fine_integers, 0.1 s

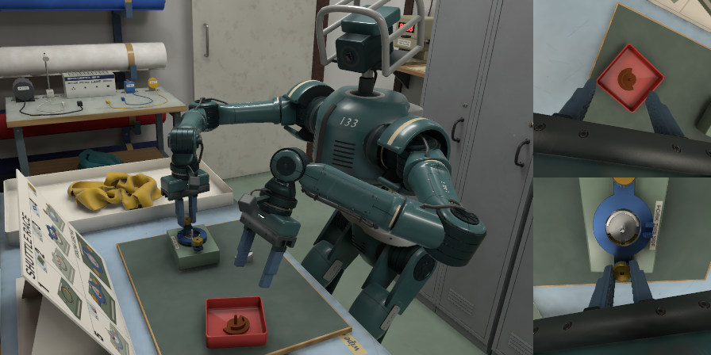R 492 -82 79, 0 1 -100, 99 14 0, 21. L 495 289 152, 36 5 -93, 14 -99 0, 70. Base. Camera 848 957 659, -45 -80 -39, -88 48 3
49201,-8197,7910,-20571,-23641,-156,2145,49531,28901,15191,-30574,-2086,-5727,7024,0,0,0

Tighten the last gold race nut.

49301,-8146,7913,-25552,-18058,-77,1249,49546,28906,15176,-30576,-2086,-5723,7024,3,0,0
